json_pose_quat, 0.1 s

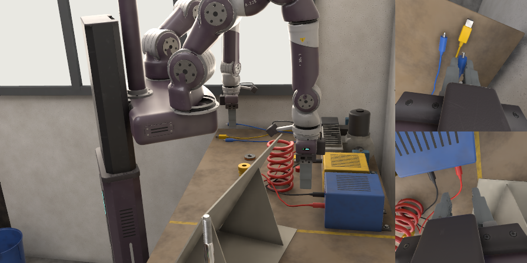R 302 -350 903, 0 0 -100, -50 -87 0, 38. L 342 306 846, -1 1 -100, 35 94 1, 12. Base. Camera -233 -1297 1450, 24 91 -35, 96 -28 -7
{"right": {"position": [0.302, -0.350, 0.903], "rotation": [0.001, 0.966, -0.258, 0.002], "gripper": 0.038}, "left": {"position": [0.342, 0.306, 0.846], "rotation": [0.004, -0.179, -0.984, -0.004], "gripper": 0.012}, "base": [0.000, 0.000, 0.000]}

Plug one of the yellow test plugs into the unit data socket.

{"right": {"rotation": [0.001, 0.966, -0.258, 0.001]}, "left": {"position": [0.325, 0.261, 0.862], "rotation": [0.009, -0.132, -0.991, -0.002], "gripper": 0.000}}
